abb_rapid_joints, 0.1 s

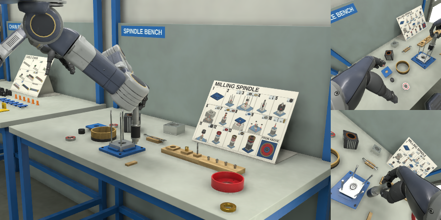R joints 32 51 -79 97 21 -82 56, 530 -84 1050, 0 0 -100, 100 -1 0, 16, tips 15 31 124, 24 62 125, 6 63 125, -10 42 56, -22 42 51. L joints 72 49 -45 93 72 -95 -10, 462 350 1154, -8 -33 -94, -97 25 0, 96, tips 15 12 123, 21 -106 124, 4 -106 125, -13 -107 122, -28 -104 102. Torso joints 750. Base. Camera -476 -1217 1382, 70 68 -22, 70 -72 1
T_ROB_R: MoveAbsJ [32.1,51.2,-79.2,97.1,20.7,-81.7,55.9], vmax, fine, tool0;
T_ROB_R: g_MoveTo 16.2;
T_ROB_R: Set_thumb [15.4,31.1,123.8];
T_ROB_R: Set_index [23.8,61.9,125.4];
T_ROB_R: Set_middle [6.4,62.6,125.1];
T_ROB_R: Set_ring [-10.0,42.0,56.2];
T_ROB_R: Set_little [-21.9,41.9,51.0];
T_ROB_L: MoveAbsJ [72.0,48.7,-45.2,93.5,71.6,-94.8,-9.6], vmax, fine, tool0;
T_ROB_L: g_MoveTo 96.0;
T_ROB_L: Set_thumb [15.0,12.0,123.1];
T_ROB_L: Set_index [21.1,-105.7,124.2];
T_ROB_L: Set_middle [4.0,-106.2,125.3];
T_ROB_L: Set_ring [-12.5,-106.9,121.5];
T_ROB_L: Set_little [-28.1,-104.4,102.2];
Set_torso [749.9];
Set_base [0.0,0.0,0.0];

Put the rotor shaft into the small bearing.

T_ROB_R: MoveAbsJ [26.2,51.8,-78.1,95.7,19.8,-84.0,59.2], vmax, fine, tool0;
T_ROB_R: g_MoveTo 1.4;
T_ROB_R: Set_thumb [18.1,57.2,113.0];
T_ROB_R: Set_index [21.2,47.2,120.0];
T_ROB_R: Set_middle [6.0,48.8,118.8];
T_ROB_R: Set_ring [-10.4,41.5,56.8];
T_ROB_R: Set_little [-21.4,41.5,51.3];
Set_base [-0.1,0.0,0.0];
